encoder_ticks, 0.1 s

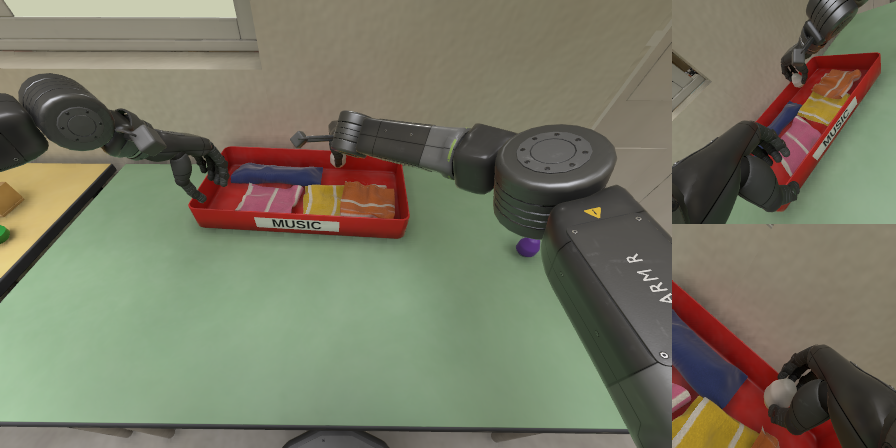R joints 102 4 -112 52 53 -41 71, 759 -1 109, 34 2 -94, 94 9 34, 34, tips 15 23 124, 21 72 125, 4 73 125, -13 67 122, -28 69 110. L joints 121 60 -109 103 95 -49 16, 546 240 176, 2 -8 -100, -88 47 -5, 35, tips 15 -22 124, 21 -72 125, 4 -72 125, -13 -73 122, -27 -75 109. Torso joints 208. Base. Head 0 40. Camera 141 1 514, 68 0 -74, 0 -100 0
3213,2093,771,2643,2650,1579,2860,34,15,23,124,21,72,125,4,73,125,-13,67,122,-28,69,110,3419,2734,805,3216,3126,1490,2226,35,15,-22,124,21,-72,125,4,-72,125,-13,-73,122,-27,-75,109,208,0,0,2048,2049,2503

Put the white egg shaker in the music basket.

3176,2058,773,2572,2643,1608,2843,20,16,36,122,21,64,124,5,68,124,-13,67,122,-28,69,110,3419,2734,806,3216,3127,1490,2226,35,15,-21,124,21,-72,125,4,-72,125,-13,-73,122,-27,-75,109,208,0,0,2048,2049,2503
